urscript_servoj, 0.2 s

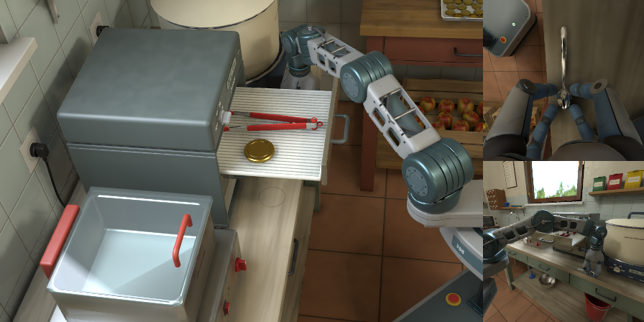R joints 38 55 61 48 0 71 -4, 155 -632 18, 0 0 -100, 0 -100 0, 38, tips 0 -29 158, 29 0 158, 0 29 158, -29 0 158. Torso joints 592. Camera 1002 530 1326, -33 -61 -72, -82 56 -10
servoj([0.6712, 0.9661, 1.0643, 0.8392, -0.0043, 1.2361, -0.0673])
rq_move(194)
set_thumb([0.000, -0.029, 0.158])
set_index([0.029, 0.000, 0.158])
set_middle([0.000, 0.029, 0.158])
set_ring([-0.029, 0.000, 0.158])
set_torso([0.592])

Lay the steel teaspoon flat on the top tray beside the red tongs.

servoj([0.6717, 0.9658, 1.0663, 0.8393, -0.0067, 1.2345, -0.0653])
rq_move(209)
set_thumb([0.000, -0.023, 0.158])
set_index([0.023, 0.000, 0.158])
set_middle([0.000, 0.024, 0.158])
set_ring([-0.025, 0.000, 0.158])
